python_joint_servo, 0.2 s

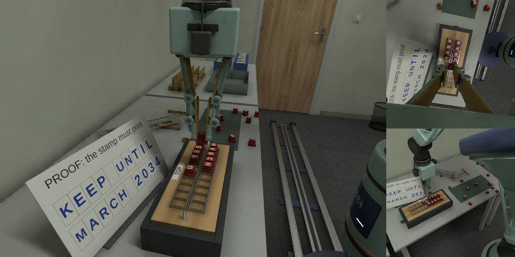R joints -15 20 123 -2 38 105, 590 145 180, -1 -3 -100, -100 -3 1, 18. Torso joints 37. Base. Camera 512 624 413, 18 -88 -43, -98 -21 3
arm.servo_j([-0.267, 0.342, 2.142, -0.040, 0.671, 1.835])
arm.gripper.move(0.018)
torso.move(0.037)
base.move(0.000, 0.000, 0.000)

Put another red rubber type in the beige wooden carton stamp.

arm.servo_j([-0.316, 0.388, 2.099, 0.009, 0.659, 1.872])
arm.gripper.move(0.009)
